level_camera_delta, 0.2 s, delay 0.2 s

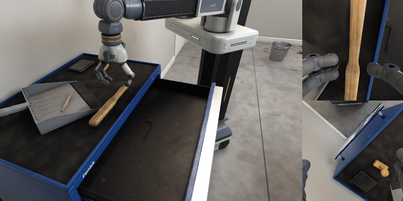R -153 183 1011, 0 100 0, 41 0 -91, 126, tips 0 -75 146, 12 74 147, -12 74 147. L -131 352 573, -4 100 -3, 94 3 -34, 38, tips 0 28 130, 12 -27 131, -12 -27 131. Camera 534, -1 59 80, 100 2 0

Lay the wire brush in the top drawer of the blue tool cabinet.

R500500500 L503506500502501497501t500500501i500500500m500500500
